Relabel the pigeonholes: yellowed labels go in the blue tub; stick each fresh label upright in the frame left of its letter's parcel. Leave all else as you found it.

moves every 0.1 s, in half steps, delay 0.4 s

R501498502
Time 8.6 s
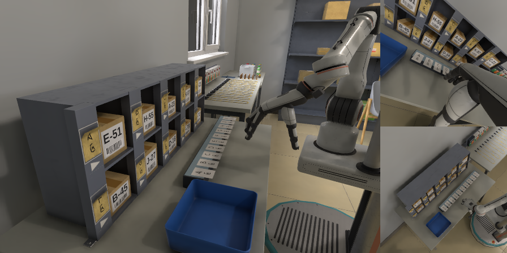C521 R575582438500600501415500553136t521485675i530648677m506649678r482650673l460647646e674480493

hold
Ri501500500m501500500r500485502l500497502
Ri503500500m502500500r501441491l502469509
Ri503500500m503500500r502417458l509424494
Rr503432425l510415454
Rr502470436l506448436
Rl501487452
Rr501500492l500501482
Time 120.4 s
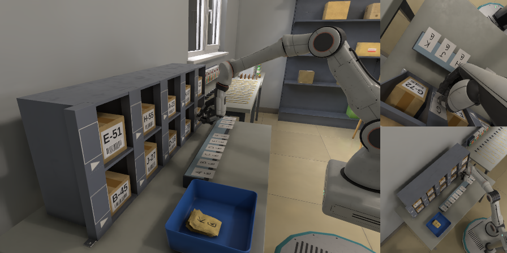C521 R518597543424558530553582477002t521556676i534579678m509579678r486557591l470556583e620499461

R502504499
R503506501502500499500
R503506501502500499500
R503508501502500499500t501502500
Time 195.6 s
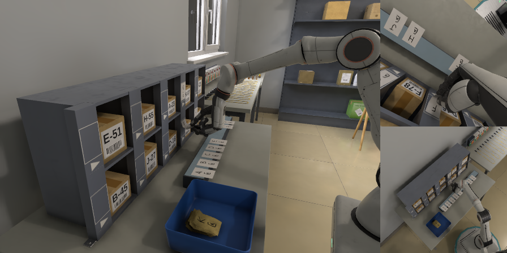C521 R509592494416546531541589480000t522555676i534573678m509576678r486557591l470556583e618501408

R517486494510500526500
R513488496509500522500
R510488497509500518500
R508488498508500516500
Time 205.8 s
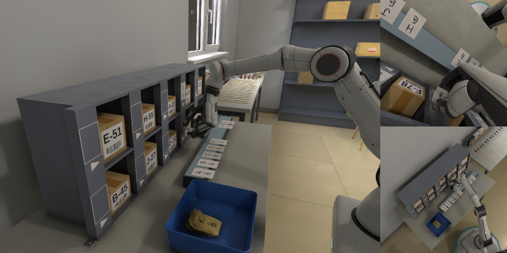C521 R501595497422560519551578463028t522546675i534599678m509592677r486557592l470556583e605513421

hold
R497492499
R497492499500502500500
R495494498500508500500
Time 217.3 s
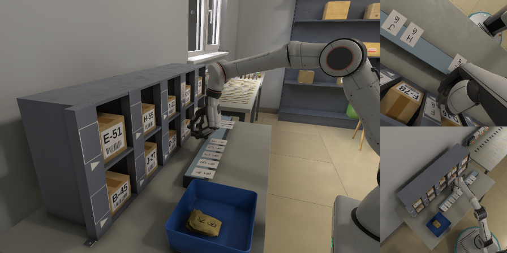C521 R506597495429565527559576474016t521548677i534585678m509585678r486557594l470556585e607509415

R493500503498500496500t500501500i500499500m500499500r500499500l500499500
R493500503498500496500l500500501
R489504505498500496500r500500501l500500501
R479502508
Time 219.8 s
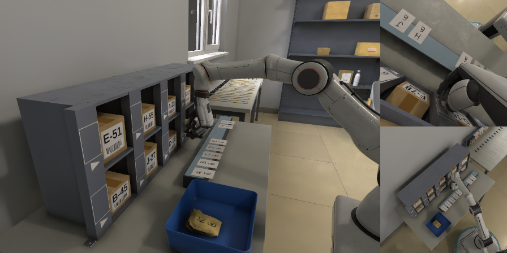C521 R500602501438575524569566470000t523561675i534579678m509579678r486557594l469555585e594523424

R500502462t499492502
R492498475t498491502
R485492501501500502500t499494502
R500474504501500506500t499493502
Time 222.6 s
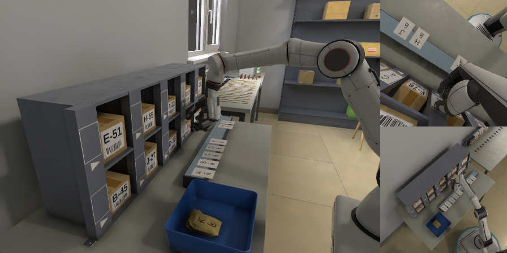C521 R508588498428564527558577474026t523537678i534584678m509585678r486557594l469555585e610507414

R552512415503496507500
R552512415503496505500
R553512417503496505500
R551512418503496507500
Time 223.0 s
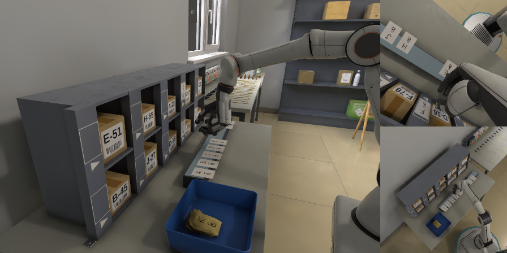C521 R518589483424559528555581477017t522547676i534585678m509585678r486557594l469555585e624497400

R550512418503496505500
R544510430502498504500
R539510439502498504500
R527506456502498504500
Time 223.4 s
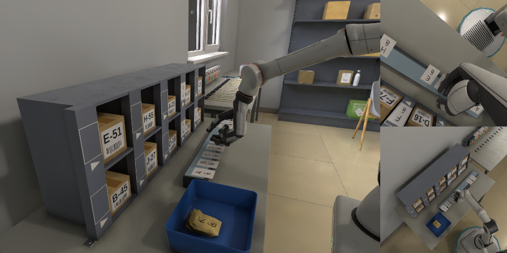C521 R529591465420553528550585482016t522548677i534585678m509585678r486557594l469555585e640492385

R517504472499498503500
R508502485
hold
hold
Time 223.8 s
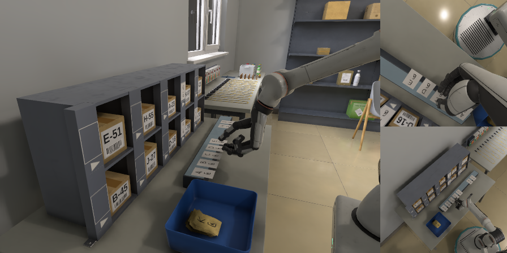C521 R539594450417548529546587485016t522548677i534585678m509585678r486557594l469555585e652492376

hold
hold
hold
hold
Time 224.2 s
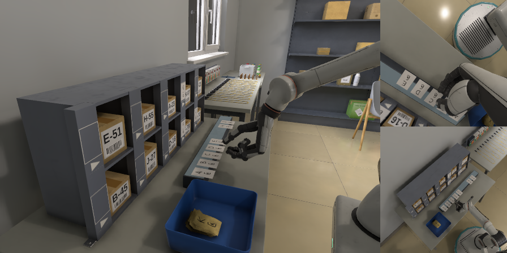C521 R540594447417548528546588485016t522548677i534585678m509585678r486557594l469555585e654492375

R498500501
hold
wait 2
R501516502
R502536504
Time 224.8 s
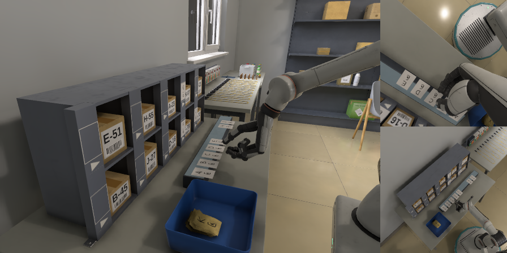C521 R540594447417548528546588485016t522548677i534585678m509585678r486557594l469555585e653492375

R500548504
R495546504
R487536506
R479522508t500503500i500497500m500497500
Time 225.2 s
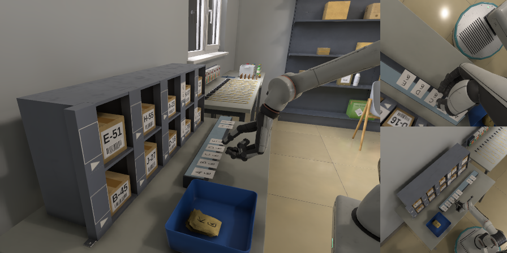C521 R540597447417548528546588485016t522548677i534585678m509585678r486557594l469555585e652492376

R478512509t500505500i500495500m500495500
R479506508t500505500i500495500m500495500
R489500505t499505500i500495500m500495500
Rt499505500i500495500m500495500
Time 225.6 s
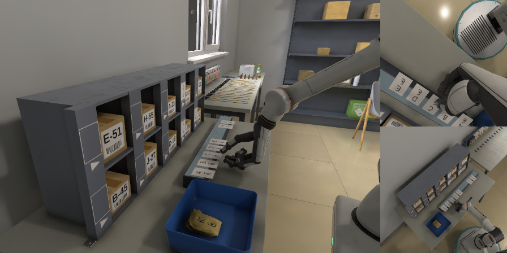C521 R538606449417548528546588485016t522548677i534585678m509585678r486557594l469555585e645492381

Rt500505500i500495500m500495500
Rt500501499i500499499m500499499r500500499l501500499
R500498500r500500498l501500498
R500496500i500502500
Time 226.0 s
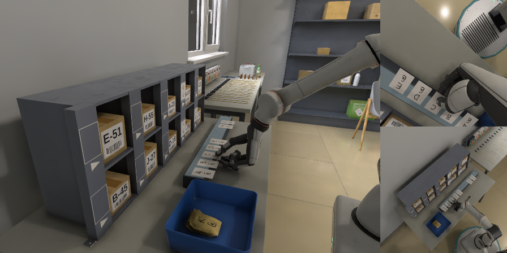C521 R534607450417548528546588485003t521554677i534579678m509579678r486557594l469555585e642492383

R500492500
R498488501r500501499
R496484502l500500499
R495478503
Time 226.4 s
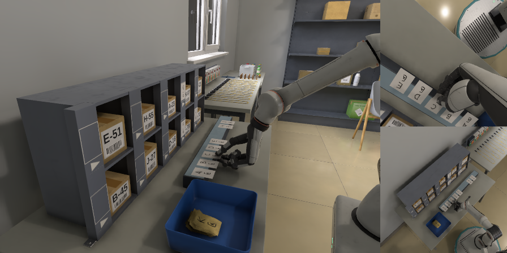C521 R534607450417548528546588485001t521555676i534577677m509577678r486557593l470555584e643492383

R496474502
R496468502t500503501i500495500m500496501r500499502l500500502
R497462504t500499500i500499500m499500500
R498454510m500501500r500500501l501500500
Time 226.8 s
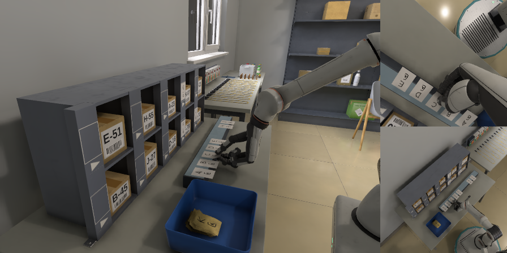C521 R533604450417548527546588485001t521555676i534578678m509577677r486558592l470555583e643492382

R500448531502500504500t500499499r500501499
R503446556504500509500
R506450573507500514500r500500499
R508450581507500519500l500500499
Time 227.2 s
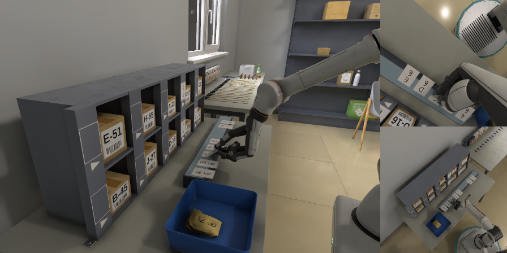C521 R532597451417548528546588485000t521555677i534575678m509576678r486557593l470555584e646492380

R507468552
R503490516r499500499
R500500500503502501500
hold
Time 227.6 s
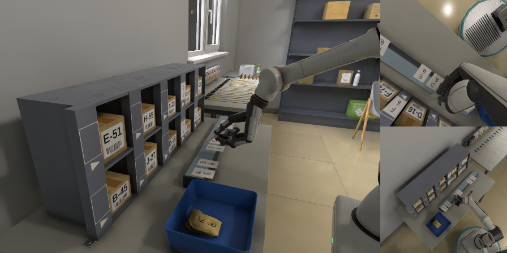C521 R532585464413541529539591488001t521555676i534577678m509578678r486557592l470555583e645492381

R502498499
R502500499500500500500
R502488519502500504500
R505468553504502513500
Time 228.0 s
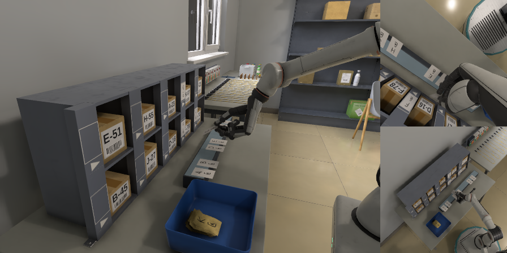C521 R532582468412537529536593489001t521555676i534577678m509578678r486557591l470555582e645492381

R509454578507502519500
R510450586508500521500
R509450584508500521500
R509448587508502521500
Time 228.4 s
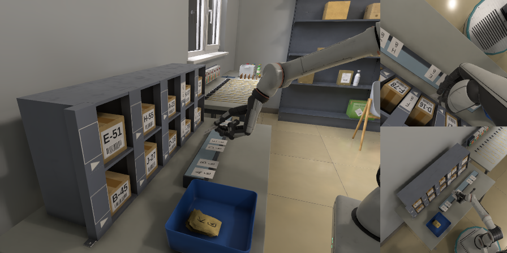C521 R532580471411535530533594489001t521555676i534577678m509578678r486557591l470555582e645492382

R508450585510502520500
R508450585510502520500
R508450585509502522500
R509450582509502522500
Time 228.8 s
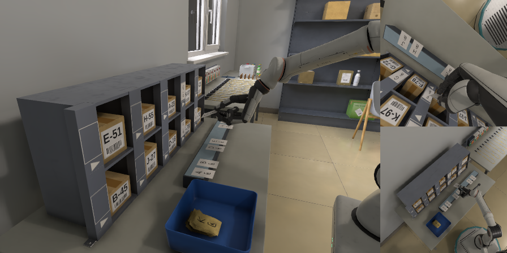C521 R533568490407519531518598494001t521555676i534577678m509578678r486557591l470555582e641492388

R508448585509502522500
R508448585510502522500
R506454581510502520500
R505458571506502517500
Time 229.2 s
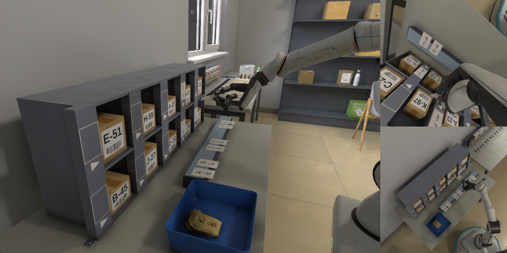C521 R534557509406503533502600499001t521555676i534577678m509578678r486557591l470555582e638494397

R504466554505502515500
R503476534505502511500
R502486519503502507500
R502492508
